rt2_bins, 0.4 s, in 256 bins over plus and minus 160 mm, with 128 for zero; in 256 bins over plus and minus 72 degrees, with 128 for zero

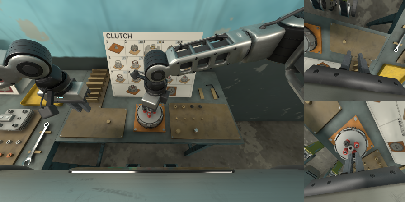R 331 -12 95, 0 0 -100, 92 -40 0, 8. L 306 250 133, 0 0 -100, 1 100 0, 22. Base. Head 0 57. Camera 110 0 489, 54 0 -84, 0 -100 0

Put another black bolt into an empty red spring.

0 128 128 128 128 128 50 255 128 128 128 128 128 128 205 128 128 128 128 128
